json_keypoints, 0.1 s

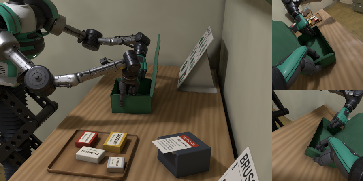R 518 -131 46, -14 -4 -99, -9 100 -3, 13, tips 16 30 125, 23 59 125, 6 58 125, -9 42 53, -21 40 54. L 517 96 50, -16 -2 -99, -15 99 0, 9, tips 15 -33 125, 23 -57 124, 6 -57 124, -10 -43 55, -22 -41 52. Base. Camera 770 -1414 533, -14 94 -32, 99 16 2
{"right": {"points": [535.4, -125.8, 164.8, 519.7, -147.4, 46.6, 516.7, -114.1, 45.7], "thumb": [15.6, 30.2, 124.8], "index": [23.0, 59.0, 125.3], "middle": [6.3, 58.2, 124.7], "ring": [-9.5, 41.8, 53.3], "little": [-21.4, 40.0, 53.9]}, "left": {"points": [535.8, 98.8, 168.7, 514.3, 110.3, 50.3, 518.8, 81.5, 50.3], "thumb": [14.7, -32.8, 124.5], "index": [23.3, -57.2, 124.3], "middle": [6.3, -56.7, 124.2], "ring": [-9.6, -42.8, 54.9], "little": [-21.9, -41.0, 52.2]}, "base": [0.0, 0.0, 0.000]}

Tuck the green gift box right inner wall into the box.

{"right": {"points": [542.1, -129.1, 144.7, 520.6, -153.4, 27.5, 517.4, -114.6, 26.5], "thumb": [14.6, 29.2, 124.8], "index": [23.8, 63.4, 125.0], "middle": [6.3, 64.2, 125.7], "ring": [-10.5, 40.8, 71.3], "little": [-20.7, 39.1, 59.5]}, "left": {"points": [541.6, 99.6, 158.5, 517.6, 106.2, 40.7, 520.8, 86.5, 40.7], "thumb": [15.7, -40.5, 122.6], "index": [23.4, -57.4, 124.3], "middle": [6.3, -56.9, 124.1], "ring": [-10.6, -41.8, 58.9], "little": [-21.6, -40.9, 52.9]}, "base": [-0.1, 0.1, 0.000]}
